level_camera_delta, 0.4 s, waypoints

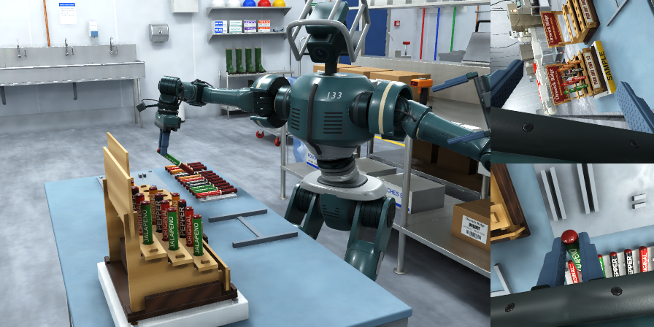R -274 396 1638, -16 98 -7, -40 0 92, 17. L 435 200 1123, -89 34 31, 23 91 -35, 110. Base. Camera 567, 0 26 97, 100 2 0

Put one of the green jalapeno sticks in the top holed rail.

R501448359484499536497 L500500500 B500500500
